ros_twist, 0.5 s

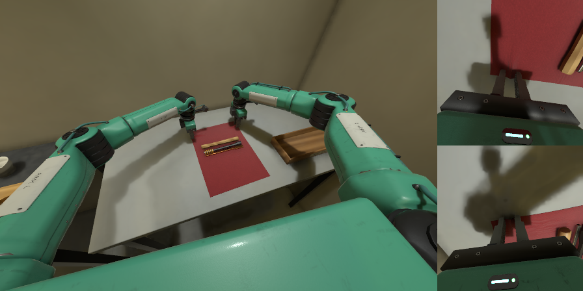R 732 -263 13, -1 1 -100, -100 -9 1, 19. L 699 2 14, 0 1 -100, -100 -9 0, 19. Base. Head -13 50. Camera 130 -18 584, 63 -14 -77, -22 -98 0

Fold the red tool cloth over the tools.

right_twist: {linear: {x: -0.016, y: -0.001, z: -0.002}, angular: {x: 0.00, y: 0.00, z: 0.00}}
right_gripper: {position: 0.004}
left_twist: {linear: {x: -0.017, y: -0.001, z: -0.001}, angular: {x: 0.00, y: 0.00, z: 0.00}}
left_gripper: {position: 0.005}
cmd_vel: {linear: {x: 0.000, y: 0.000}, angular: {z: 0.000}}
head: {pan: 0.00, tilt: 0.00}
